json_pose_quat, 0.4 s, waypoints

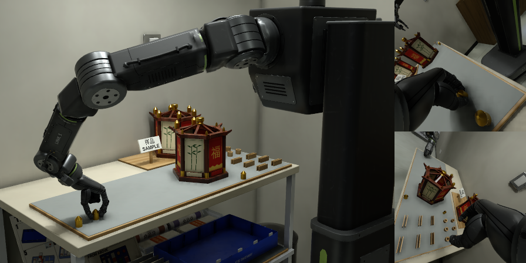R 545 -317 285, 0 0 -100, 51 86 0, 22, tips 12 16 104, 12 63 106, 5 36 62, -8 34 55, -18 33 50. L 386 436 27, 0 0 -100, 0 100 0, 14, tips 14 -29 105, 17 -57 105, 3 -56 105, -8 -34 56, -18 -33 50. Base. Camera -704 883 507, 79 -57 -22, -58 -81 0
{"right": {"position": [0.545, -0.317, 0.285], "rotation": [0.002, -0.265, -0.964, 0.001], "gripper": 0.022, "thumb": [0.012, 0.016, 0.104], "index": [0.012, 0.063, 0.106], "middle": [0.005, 0.036, 0.062], "ring": [-0.008, 0.034, 0.055], "little": [-0.018, 0.033, 0.050]}, "left": {"position": [0.386, 0.436, 0.027], "rotation": [0.000, 0.000, 1.000, -0.001], "gripper": 0.014, "thumb": [0.014, -0.029, 0.105], "index": [0.017, -0.057, 0.105], "middle": [0.003, -0.056, 0.105], "ring": [-0.008, -0.034, 0.056], "little": [-0.018, -0.033, 0.050]}, "base": [0.000, 0.000, 0.000]}

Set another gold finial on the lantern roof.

{"right": {"gripper": 0.021, "thumb": [0.012, 0.015, 0.104], "index": [0.012, 0.063, 0.105]}, "left": {"position": [0.398, 0.426, 0.043], "gripper": 0.011, "thumb": [0.013, -0.031, 0.104], "index": [0.018, -0.054, 0.105], "middle": [0.003, -0.055, 0.105], "little": [-0.017, -0.033, 0.050]}}
